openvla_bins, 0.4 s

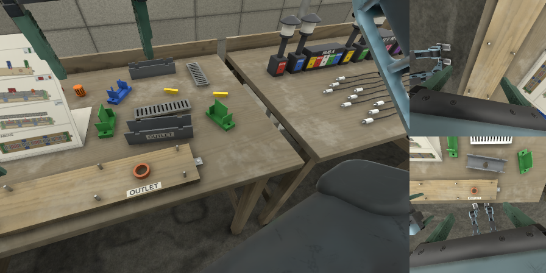R -140 -112 260, 0 67 74, 87 -37 33, 110. L -362 106 302, 0 67 74, -41 -68 61, 110. Base. Head -30 48. Camera 424, 0 -67 -74

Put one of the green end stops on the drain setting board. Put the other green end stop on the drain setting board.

135 129 130 128 134 135 255 127 121 134 126 128 128 236 128 128 128 128 128
